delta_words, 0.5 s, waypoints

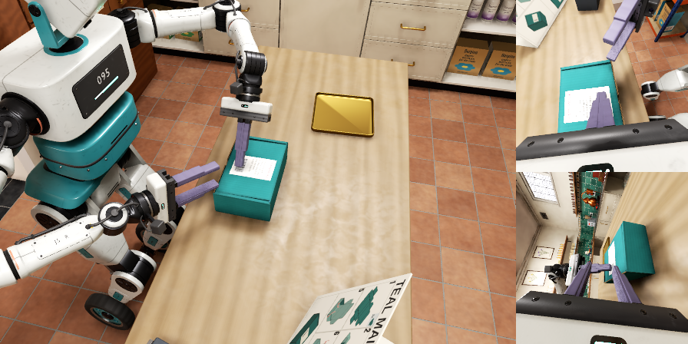R -117 759 692, 78 14 61, -11 99 -9, 50. L -55 800 780, -14 81 -56, -97 0 25, 0. Base. Camera 889, 0 73 68, 100 1 0

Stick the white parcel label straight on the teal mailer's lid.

R up 18 tipaway 0 L right 13 up 44 away 27 tipaway 0 open 14 B500500500
